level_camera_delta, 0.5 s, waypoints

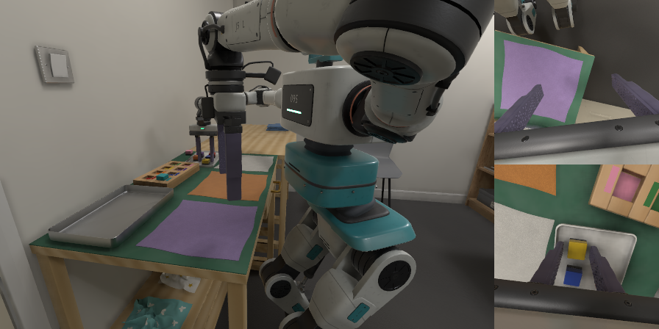R -198 328 1103, 0 100 0, -99 0 12, 48. L -37 175 449, 0 100 0, 20 0 -98, 128. Base. Camera 357, 0 31 95, 100 1 0

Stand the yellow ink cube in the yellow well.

R500500500500500500490 B500500500
